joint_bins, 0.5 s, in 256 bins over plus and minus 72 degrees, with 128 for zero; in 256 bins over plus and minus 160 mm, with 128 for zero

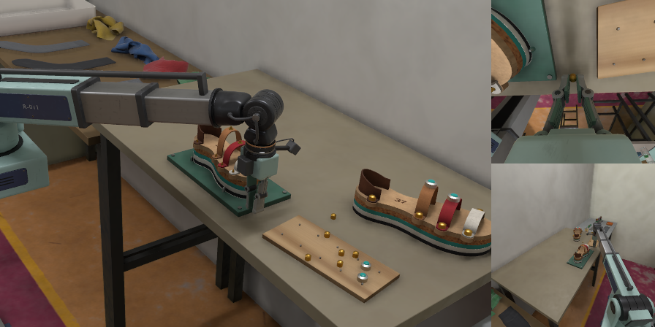R joints 58 100 137 137 0 -100 -58, 434 -613 52, 0 0 -100, 0 -100 0, 11. Torso joints 701. Base. Camera -331 -1505 795, 56 68 -48, 80 -60 7

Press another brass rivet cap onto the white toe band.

120 137 108 108 128 119 136 0 128 128 128 128
